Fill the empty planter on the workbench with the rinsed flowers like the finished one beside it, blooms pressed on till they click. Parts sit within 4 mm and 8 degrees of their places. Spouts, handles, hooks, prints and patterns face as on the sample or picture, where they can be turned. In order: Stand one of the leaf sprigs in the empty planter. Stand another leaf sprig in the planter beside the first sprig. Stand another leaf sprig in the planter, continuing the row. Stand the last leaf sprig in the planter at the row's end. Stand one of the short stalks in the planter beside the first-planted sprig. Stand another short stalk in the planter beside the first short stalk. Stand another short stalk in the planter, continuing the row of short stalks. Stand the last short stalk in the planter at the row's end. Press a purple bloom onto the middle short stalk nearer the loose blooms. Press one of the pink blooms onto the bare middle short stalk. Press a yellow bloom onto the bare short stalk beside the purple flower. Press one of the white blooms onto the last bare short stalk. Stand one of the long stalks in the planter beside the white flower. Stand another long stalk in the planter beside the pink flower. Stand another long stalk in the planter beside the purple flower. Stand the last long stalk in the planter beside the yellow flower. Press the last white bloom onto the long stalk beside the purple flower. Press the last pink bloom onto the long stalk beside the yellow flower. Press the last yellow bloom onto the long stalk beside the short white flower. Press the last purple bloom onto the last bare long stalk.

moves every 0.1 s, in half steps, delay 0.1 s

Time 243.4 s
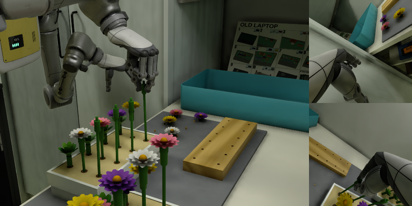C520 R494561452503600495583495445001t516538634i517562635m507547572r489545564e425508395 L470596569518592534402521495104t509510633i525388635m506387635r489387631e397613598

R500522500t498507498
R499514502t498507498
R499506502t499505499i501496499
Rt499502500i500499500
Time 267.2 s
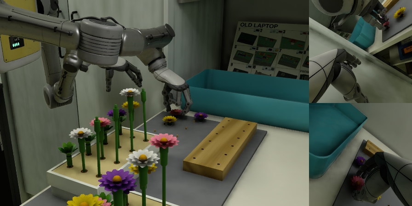C520 R519604527500600500583500445039t514522634i525577636m506578636r489544571e467534462 L470596569518592534402521495104t509510633i525388635m506387635r489387631e397613598

Rt500499500i500499499m500495500
Rm500494500
Rt501505499i500495499m500499499
Rt501512498i500492499m500499499r500500498
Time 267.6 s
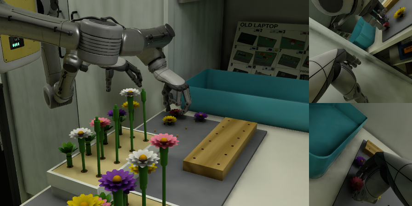C520 R519604527500600500583500445038t514520634i525575635m506574636r489544571e467534462 L470596569518592534402521495104t509510633i525388635m506387635r489387631e397613598

Rt501509499i500494500m500500499r500500497
Rt501507499r500500497
Ri499495499m500498499r500500497
Rr500500497
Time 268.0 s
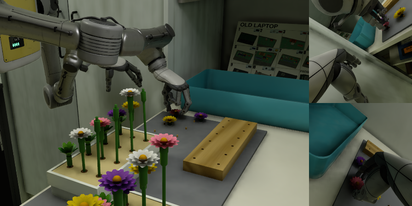C520 R519604527500600500583500445035t514523634i526573636m507575635r489544568e467534462 L470596569518592534402521495104t509510633i525388635m506387635r489387631e397613598

hold
Rr500501498
R498496499t501507499
R498484499t501507499r500501498
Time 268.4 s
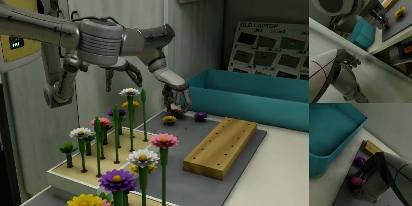C520 R519604527500600500583500445034t514524634i526573636m507574635r489544565e467534462 L470596569518592534402521495104t509510633i525388635m506387635r489387631e397613598

R496468498t500506499
R494452490t500506499i499495499
R491444479500502500500t500507499m500498500e500478475
R486438463t500507499r500501499
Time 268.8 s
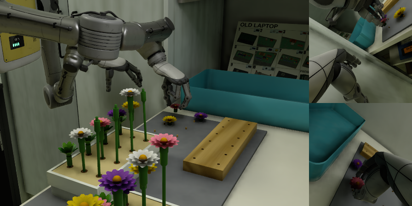C520 R518597526500600500583500445033t514524634i526572636m507574635r489545563e467531460 L470596569518592534402521495104t509510633i525388635m506387635r489387631e397613598

R481436447500502500500t500507499i500495499m500498500
R477430433500504500500t500507499i500494499
R474430427t500507499m500497499
R471432423499504502500t500507499
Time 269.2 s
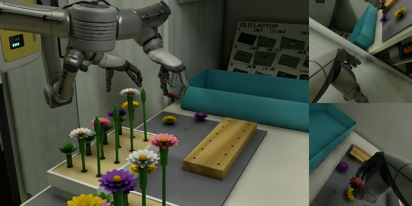C520 R515584515501600500582500443031t514525634i526571636m507573635r489546563e466524449 L470596569518592534402521495104t509510633i525388635m506387635r489387631e397613598

R470434420499506502500e476438430
R471434419499506502500e470434429
R471436419499504502500
R469438418499504502500
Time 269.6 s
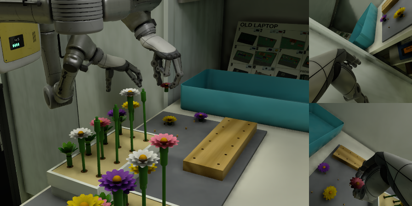C520 R509570499501600500580500440030t514525634i526571636m507573635r489546563e461512434 L470596569518592534402521495104t509510633i525388635m506387635r489387631e397614598

R468440417499506502500
R469440415499506502500
R469440415499504502500
R469444415499504502500
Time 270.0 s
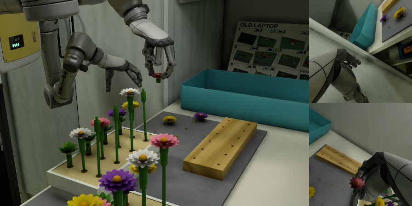C520 R503558481500600500578500438030t514526634i526571636m507572635r489546563e451503419 L470596569518592534402521495104t509510633i525388635m506387635r489387631e397614598

R469448415500506500500
R470454420
R474460427499504502500
R479472438499504502500t500508499i499494499m500498500r500500499
